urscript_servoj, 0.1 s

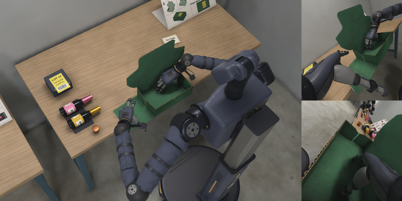R joints 31 28 -51 97 62 -63 -35, 459 -34 795, 1 3 -100, 19 98 3, 96, tips 15 -12 123, 21 106 124, 4 106 125, -13 107 121, -28 102 104. L joints -43 65 21 127 92 -35 -21, 368 275 907, 8 -36 -93, -82 51 -27, 96, tips 73 28 100, 26 -131 110, 4 -141 110, -12 -57 98, -24 -53 87. Torso joints 715. Base. Camera -336 769 2502, 39 -34 -86, -60 -80 4
servoj([0.5474, 0.4883, -0.8881, 1.6952, 1.0898, -1.1079, -0.6169]) # right
rq_move(0) # right
set_thumb([0.015, -0.012, 0.123]) # right
set_index([0.021, 0.106, 0.124]) # right
set_middle([0.004, 0.106, 0.125]) # right
set_ring([-0.013, 0.107, 0.121]) # right
set_little([-0.028, 0.102, 0.104]) # right
servoj([-0.7442, 1.1303, 0.3677, 2.2219, 1.6060, -0.6058, -0.3679]) # left
rq_move(0) # left
set_thumb([0.073, 0.028, 0.100]) # left
set_index([0.026, -0.131, 0.110]) # left
set_middle([0.004, -0.141, 0.110]) # left
set_ring([-0.012, -0.057, 0.098]) # left
set_little([-0.024, -0.053, 0.087]) # left
set_torso([0.715])
set_base([0.000, 0.000, 0.0000])

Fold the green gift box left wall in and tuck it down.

servoj([0.5502, 0.4802, -0.8973, 1.6767, 1.0795, -1.1145, -0.6131]) # right
set_thumb([0.015, -0.011, 0.123]) # right
set_middle([0.002, 0.108, 0.126]) # right
set_little([-0.028, 0.103, 0.103]) # right
servoj([-0.8025, 1.0763, 0.3879, 2.2350, 1.5591, -0.5944, -0.3943]) # left
set_thumb([0.085, 0.026, 0.091]) # left
set_index([0.026, -0.136, 0.105]) # left
set_middle([0.004, -0.145, 0.108]) # left
set_ring([-0.013, -0.067, 0.104]) # left
set_little([-0.024, -0.061, 0.092]) # left
set_base([0.000, 0.000, -0.0004])
